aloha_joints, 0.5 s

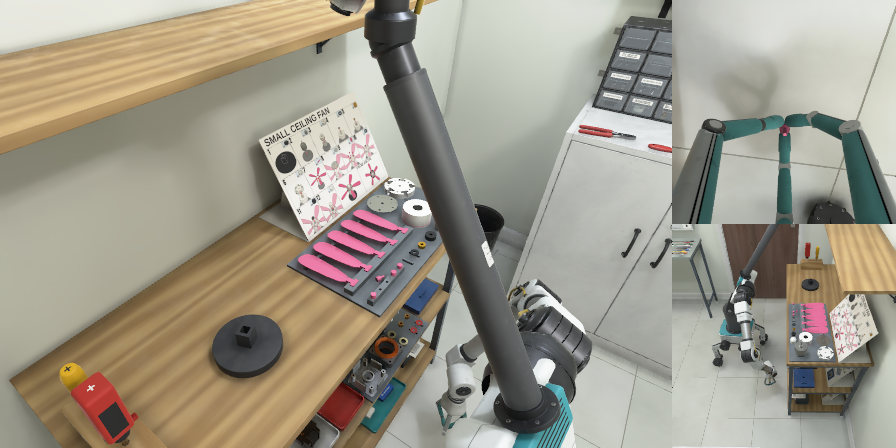R joints 53 59 -88 76 -128 28 56, 353 -389 71, 0 0 -100, -96 28 0, 7, tips 0 -7 199, 7 4 199, -13 8 200. Torso joints 20. Base. Camera 160 409 1544, 52 -59 -61, -75 -66 0
[0.928, 1.026, -1.544, 1.331, -2.228, 0.497, 0.986, 0.04, 0.000, -0.007, 0.199, 0.007, 0.004, 0.199, -0.013, 0.008, 0.200, 0.020, 0.000, 0.000, 0.000]

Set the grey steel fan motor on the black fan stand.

[0.900, 1.328, -1.469, 1.801, -2.361, 0.645, 1.155, 0.00, 0.000, 0.001, 0.196, -0.006, 0.000, 0.194, 0.004, 0.000, 0.193, 0.020, 0.000, 0.000, 0.000]
